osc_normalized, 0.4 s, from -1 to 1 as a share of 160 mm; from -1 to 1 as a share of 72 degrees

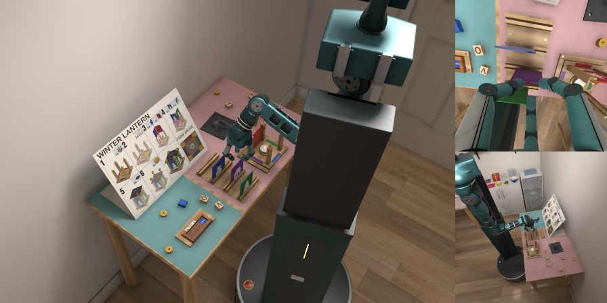R 106 324 145, 1 3 -100, 77 -64 -1, 30, tips 0 -23 153, 21 12 152, -20 11 152. Base. Camera -913 44 1469, 60 19 -78, 31 -95 1

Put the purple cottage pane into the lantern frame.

[-0.025, 0.003, -0.107, -0.023, 0.009, -0.078, 0.58, 0.000, 0.000, 0.000, 0.000, 0.000, 0.000, 0.000, 0.000, 0.000, 0.000, 0.000, 0.000]
